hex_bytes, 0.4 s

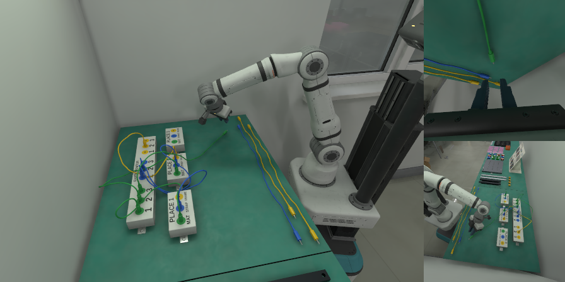R 48 531 908, 31 80 52, -80 -8 59, 20. Base. Camera 1424, -1 59 81, 100 1 0

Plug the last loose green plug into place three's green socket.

9377E4A087E35E2696D26800800800
